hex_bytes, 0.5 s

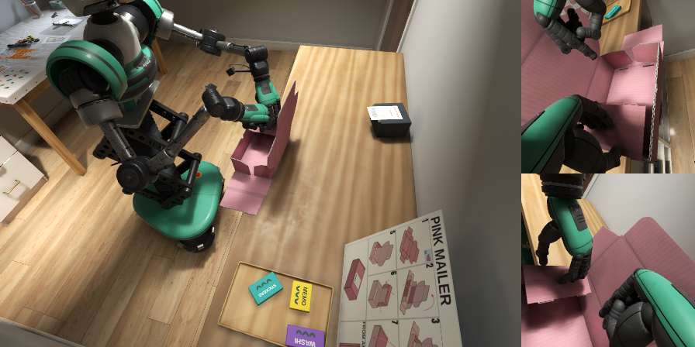R -34 637 683, 16 98 8, 88 -18 44, 0, tips 21 45 80, 18 48 125, 6 44 74, -10 40 66, -22 39 60. L -25 699 818, -2 100 6, -34 -6 94, 37, tips 16 -30 123, 21 -80 126, 4 -84 125, -12 -91 122, -28 -92 108. Base. Camera 1591, -4 79 62, 100 6 0

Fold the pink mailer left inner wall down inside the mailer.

8517B1D33842821705FFF80080080080080080080080080080080080080080080077779584D97383CC555A57F98858138087E08018008008008018368007FA834809800800800
